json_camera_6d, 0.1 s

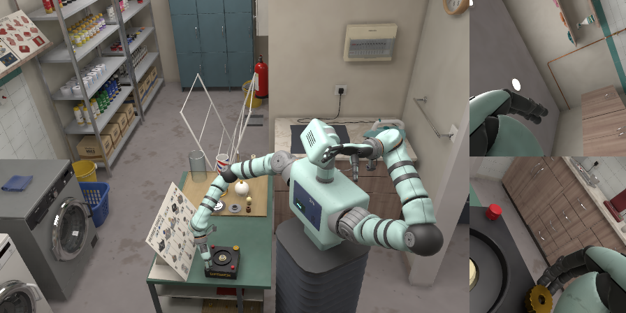R -126 509 1740, 5 82 58, 25 55 -80, 31, tips 12 17 104, 20 61 105, 6 61 105. L 293 34 1024, -49 67 -55, 84 54 -8, 81, tips 13 10 103, 18 -89 104, 3 -90 105. Base. Camera 2340, -6 -82 -57
{"right": {"position": [-0.126, 0.509, 1.740], "rotation": [0.966, -0.185, 0.180, 0.253, 0.548, -0.797], "gripper": 0.031, "thumb": [0.012, 0.017, 0.104], "index": [0.020, 0.061, 0.105], "middle": [0.006, 0.061, 0.105]}, "left": {"position": [0.293, 0.034, 1.024], "rotation": [-0.242, 0.502, 0.831, 0.836, 0.542, -0.084], "gripper": 0.081, "thumb": [0.013, 0.010, 0.103], "index": [0.018, -0.089, 0.104], "middle": [0.003, -0.090, 0.105]}, "base": [0.000, 0.000, 0.000]}

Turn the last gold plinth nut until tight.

{"right": {"position": [-0.126, 0.509, 1.738], "rotation": [0.836, -0.352, 0.421, 0.546, 0.454, -0.705], "gripper": 0.032, "thumb": [0.012, 0.017, 0.104], "index": [0.020, 0.062, 0.105], "middle": [0.006, 0.061, 0.105]}, "left": {"position": [0.293, 0.034, 1.025], "rotation": [-0.242, 0.502, 0.830, 0.836, 0.542, -0.084], "gripper": 0.081, "thumb": [0.013, 0.010, 0.103], "index": [0.018, -0.089, 0.104], "middle": [0.003, -0.090, 0.105]}, "base": [0.000, 0.000, 0.000]}
